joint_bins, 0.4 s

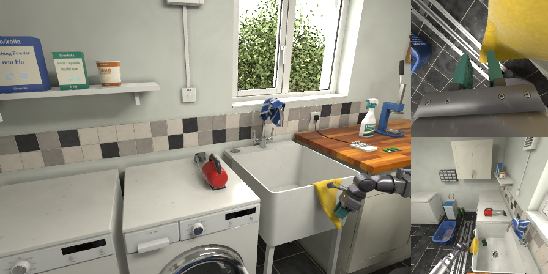R joints 26 20 20 0 -65 -168, 514 -229 753, 38 -18 -91, -60 -79 -9, 27. Torso joints 449. Base. Camera 1360 453 1445, -27 -91 -31, -96 29 -3

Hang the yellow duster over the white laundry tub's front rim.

125 127 127 128 128 128 107 128 128 128 128
